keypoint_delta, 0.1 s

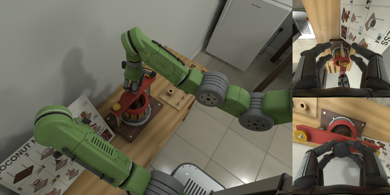R -18 658 476, 0 100 0, -37 0 -93, 23, tips 20 -19 145, 18 20 145, -18 22 146, -18 -21 146. L -170 633 234, 8 96 27, -79 -11 60, 50, tips 19 33 146, 18 -33 146, -18 -34 146, -18 33 146. Base. Camera 928, 4 84 54, 100 -5 0

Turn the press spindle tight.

R499499500498501486504501516t498524488i500464481m500464481r500537481 L500500500496500503503501497t500500500i500500500m500500500r500500500 B500500500
